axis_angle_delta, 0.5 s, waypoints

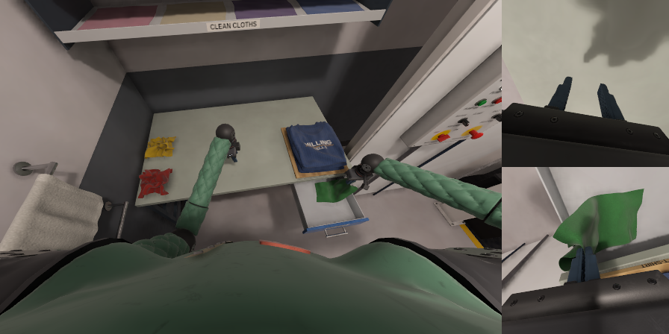R 546 -551 824, 5 0 -100, -5 100 0, 3. L 683 84 883, 8 -14 -99, 100 1 8, 45. Base. Head 0 58. Camera 129 -7 1664, 52 0 -85, 0 -100 0

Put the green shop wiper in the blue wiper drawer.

right position: -1.1 9.2 -7.0; rotation: -0.95 -0.30 0.06 26.6; gripper: 0.0
base: 0.0 0.0 0.0
head: -0.1 -0.1
